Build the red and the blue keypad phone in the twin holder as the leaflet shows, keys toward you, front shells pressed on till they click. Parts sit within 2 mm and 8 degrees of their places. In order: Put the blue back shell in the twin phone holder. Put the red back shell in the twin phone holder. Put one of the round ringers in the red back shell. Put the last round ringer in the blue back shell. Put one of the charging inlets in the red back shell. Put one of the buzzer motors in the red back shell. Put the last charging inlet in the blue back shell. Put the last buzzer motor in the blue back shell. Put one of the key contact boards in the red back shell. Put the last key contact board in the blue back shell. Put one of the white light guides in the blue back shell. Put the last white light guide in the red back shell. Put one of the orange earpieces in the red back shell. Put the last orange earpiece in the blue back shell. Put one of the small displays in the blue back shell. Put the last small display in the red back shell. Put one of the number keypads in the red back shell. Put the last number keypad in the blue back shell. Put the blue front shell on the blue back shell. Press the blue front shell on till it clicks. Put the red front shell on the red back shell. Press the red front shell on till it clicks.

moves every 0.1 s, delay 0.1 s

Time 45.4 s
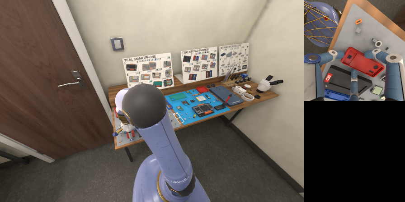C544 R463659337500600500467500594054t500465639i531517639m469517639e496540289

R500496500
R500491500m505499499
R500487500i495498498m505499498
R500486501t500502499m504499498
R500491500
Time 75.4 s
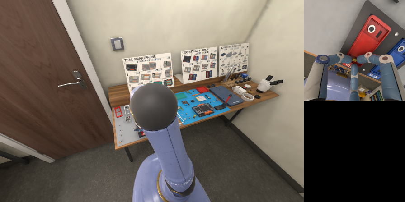C544 R485657342499600500595501532015t500484633i514507632m487507632e501538286

R500498500
R500494500
R500490500m499500500
R500488500500499499500
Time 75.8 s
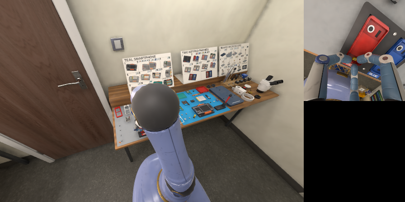C544 R485656342499600500595501532015t500484633i514507632m487508632e502537285

R500490500i500501500
R500495500
hold
hold
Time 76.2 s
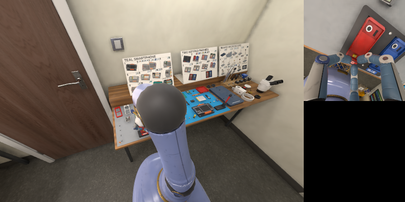C544 R485652342500600500594500533016t500484633i514508632m486508632e504536284

R499500498497504501500
R498500496495508502500
R496501496493510503500
R496502495491511504500
R496503494491512504500
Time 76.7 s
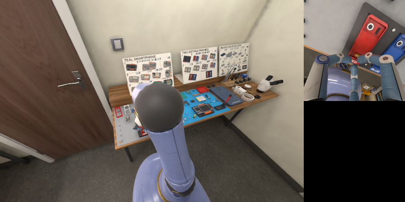C544 R484652340497600494597504524016t500484633i514508632m486508632e503537285

R497504494491511503500
R498507496493508502500
R498511498496505501500
R499509499498502501500
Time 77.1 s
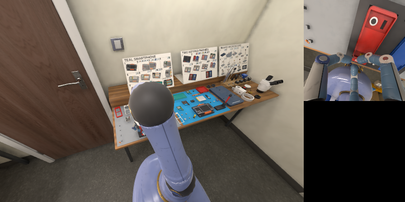C544 R482654338491598482599510509016t500484633i514508632m486508632e499539289

hold
R502501500
R503501500i501500501
R503500501
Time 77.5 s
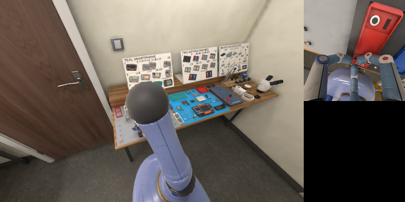C544 R482657338490598481599511507015t500484633i513508631m486508632e497540291

R502500501i501501502
hold
hold
hold
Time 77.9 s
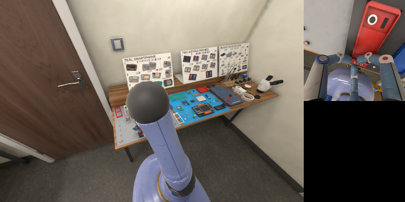C544 R483657338490598481599511507016t500484633i514508633m486508632e498540291

hold
R500499500
hold
R500498500503500498500
R500497500505500497500
R500496499508500496500i500500499
R499496499509500496500
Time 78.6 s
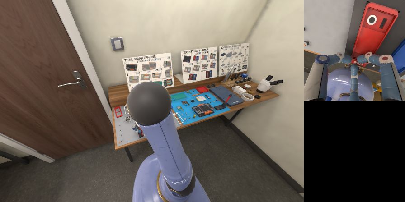C544 R483656338492598485599509507016t500484633i514508633m486508632e499539289

R499494499509500496500
R500494501509500495500
R503493507506500496500
R506493513503500498500
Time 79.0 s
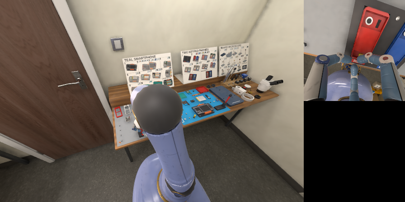C544 R483654338498600497600502508016t500484633i514508632m486508632e503536283

R506496511
hold
hold
hold
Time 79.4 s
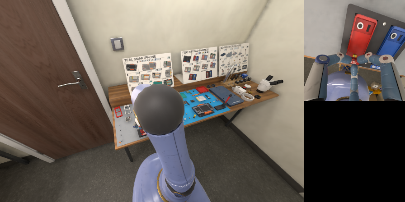C544 R485652342500600500600500508016t500484633i514508632m486508632e503536283

R500494500
R500488500
R500487500
R500490500
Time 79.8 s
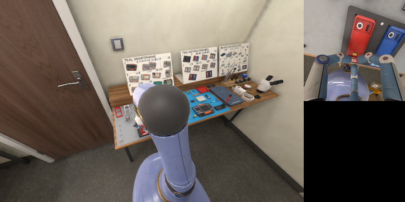C544 R485649342500600500600500508016t500484633i514508632m486508632e505536282

R500494500
hold
hold
hold
hold
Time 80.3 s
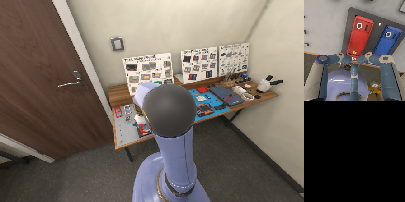C544 R485647342500600500600500508016t500484633i514508632m486508632e508535281

hold
B500496500
B500489500
B500481500
B501473500
R500500500 B501467500
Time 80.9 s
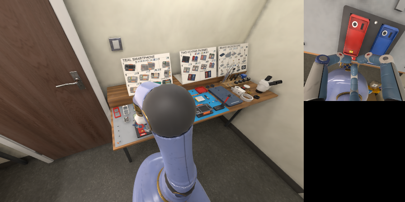C544 R485647342500600500600500508016t500484633i514508632m486508632e508535281

B500460500
B500454500
B501448500
B501444500
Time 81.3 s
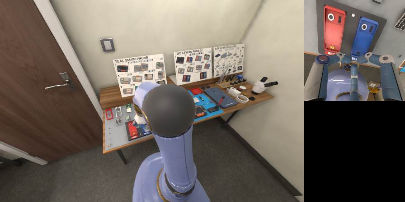C543 R485647342500600500600500508016t500484633i514508632m486508632e507535281

B500441501
B500437501
B501436500
B501435500
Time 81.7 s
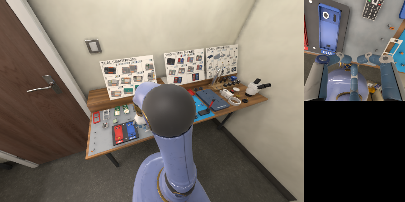C544 R485647342500600500600500508016t500484633i514508632m486508632e507535281

B501437500
B501438500
B500439500
B500443500
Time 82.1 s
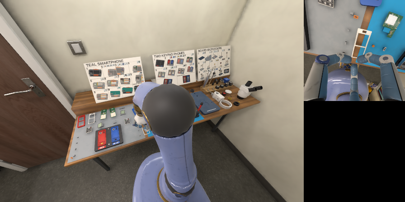C544 R485647342500600500600500508016t500484633i514508632m486508632e508535281

B500448500
B501454500
B501459500
B500466500
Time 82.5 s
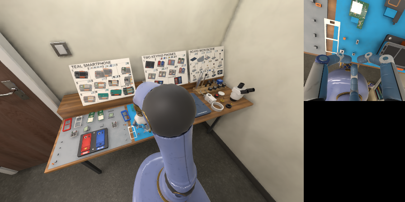C544 R485647342500600500600500508016t500484633i514508632m486508632e508535281

B500473500
B500480500
B500488500
hold
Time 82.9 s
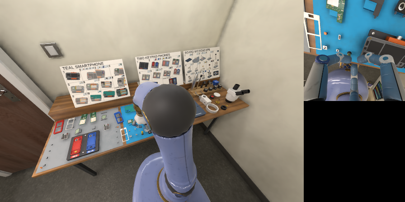C544 R485647342500600500600500508016t500484633i514508632m486508632e507535281

hold
hold
hold
R504494505501500501500t500495500i504502500m496503500
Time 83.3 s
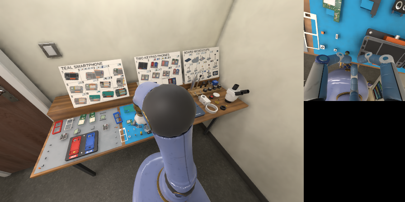C544 R485647342500600500600500508016t500484633i514508632m486508632e507535281

R508489510t500490500i509505500m491505500
R512489514502500501500t500485500i513508500m487508500
R514492519503500502500t500485505i515509507m485509507
R518494523504500503500t500484511i516509513m484509513
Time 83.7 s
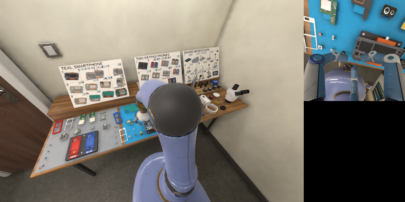C544 R488644345499600502600501508033t500475633i521512632m479512632e510535281

R521497526505500503500t500486513
R522499527505500503500i508504507m492505507
R522499528505500503500i503502503m497502503
R522500528505501502500
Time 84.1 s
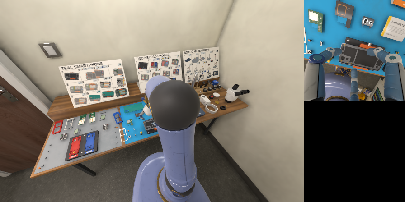C544 R497642357493599508600506508072t500456647i538522645m462522645e510535284

R522500528505501503500t500499499
R521500527505500503500
R521500527505500503500
R521503526505500503500
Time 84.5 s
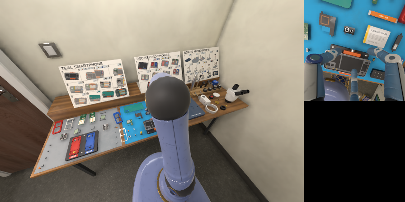C544 R506642370489598515599510508074t500455646i539522646m461522646e508537291

R520506525505500503500
R518508522504500502500
R514509517503500502500
R509511511503500501500
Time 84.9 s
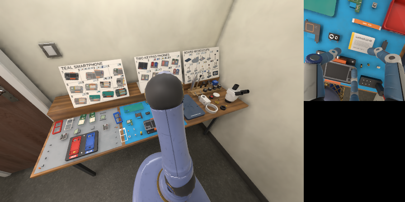C544 R513644379486597520599513508074t500455646i539522646m461522646e508540299

R506511507
R502507504
R501503501
hold
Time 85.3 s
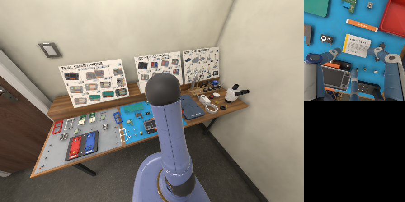C544 R516649383485596522599513509074t500455646i539522646m461522646e507542304

hold
R501506502500501501500
R503513503
R503516502
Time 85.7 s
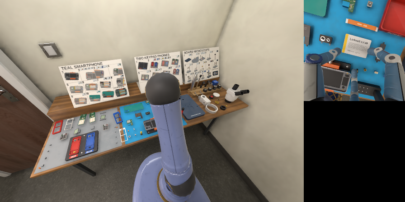C544 R516651383484596523599514508074t500455646i539522646m461522646e507542305

R502513500
R502507498
R504502497
R505501497
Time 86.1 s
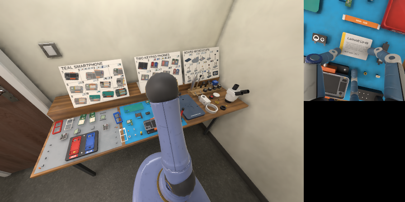C544 R517655383484596523599514508073t500455646i539522646m462521646e507544309

R505500497
R505500497m497502501
R504500497m497503501
R502499499m497503501
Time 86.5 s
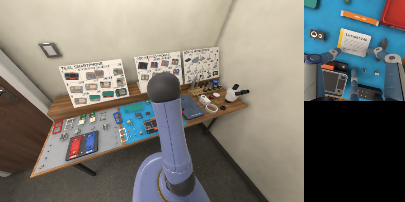C544 R519655382484596523599514508072t500455646i539522646m463521646e508543308

R499498501m496503501
R498493501
R498488501
R498486501m501499499
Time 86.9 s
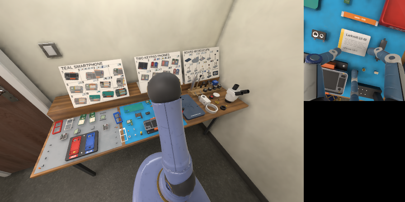C544 R519653382484596523599514508075t500455646i539522646m459524647e509543307

R498487502
R499491501
hold
hold
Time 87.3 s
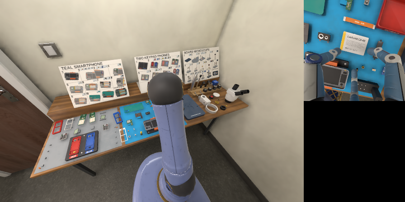C544 R518648382484596523599514508074t500455646i539522646m461523646e509541304

hold
R501507503
R503514506
R503516505e494508513
R502513501
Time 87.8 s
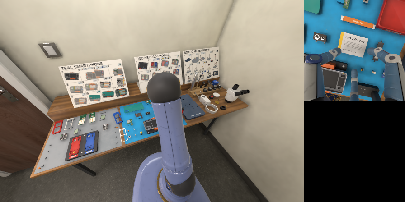C544 R519652384484596523599514508074t500455646i539522646m461523646e508543307

R501508498
R503503497
R504501495
R504500494m499501501
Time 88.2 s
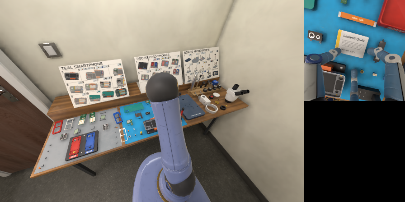C544 R520655383484596523599514508073t500455646i539522646m462521646e508544309

R504500495m498502501
R503500496m497502501
R502499499
R499498501m496503501
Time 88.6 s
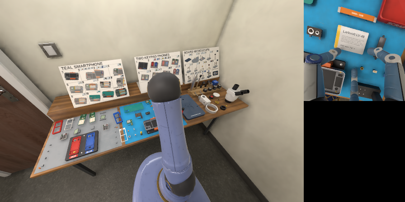C544 R521655381484596523599514508072t500455646i539522646m463521646e509543308

R498493502
R498488502
R499486502m500499500
R499487502m501499499
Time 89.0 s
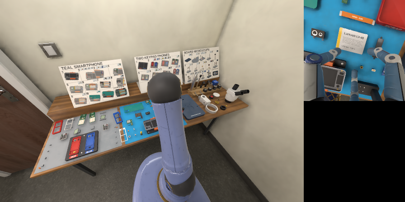C544 R521651382484596523599514508075t500455646i539522646m460524647e509543307

R499492501
Rm501499500
hold
hold
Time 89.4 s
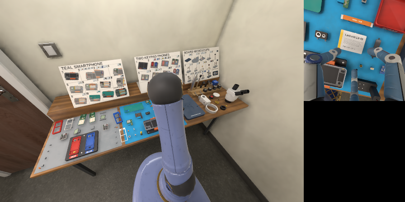C544 R520649382484596523599514508074t500455646i539522646m461523646e509542305

R501499499501488496500t500505495i494497493m505497495
R503499498502474493500t500509491i490494487m509495489
R504498496503460490500t500512488i490494488m511494487
R504498495503452488500t500512491i491494493m510495491
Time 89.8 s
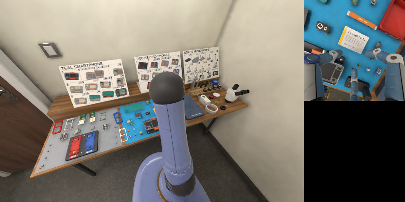C544 R521649381485597521594507533057t500462640i530518637m468518639e510541305

R504498494503449488500i491494497m509495495
R505499494503447488500i491495499m509495498
R505500494502448489500t500503499i489494499m510494499
R504499495501448490500t500504500i495498500m504497500
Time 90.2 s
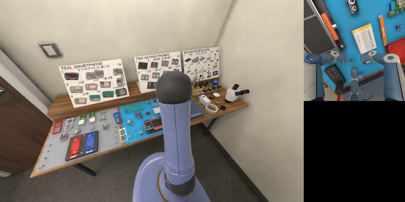C544 R523648379489598517546490588034t500472633i520511633m479512633e514540304

R505499495501447490500t500506500i495497500m504497500
R505500494501447491500t500506500m504498500
R504500494500447492500t500505500
R504500495500447492500t500504500m502499500e503500501
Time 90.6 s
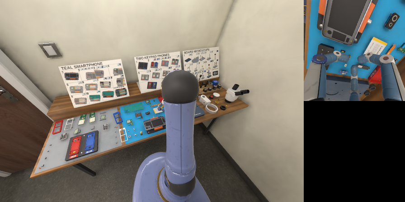C544 R525648376492599511469487594021t500479633i514508633m485509633e518540304

R505501495499447493500t500505500
R504503494499447494500t500501498i497499498m503498498
R505504494499446494500t500502500i500500499m501500500
R505505494498447495500t500501500m500500501
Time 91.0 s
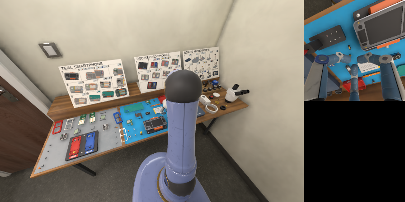C544 R527649374495600506411493544015t500483632i513507632m487507632e520540304

R505506494497447495500i501501501m499501501
R504507495498450496500
R503505495498459498500
R503504497498470499500
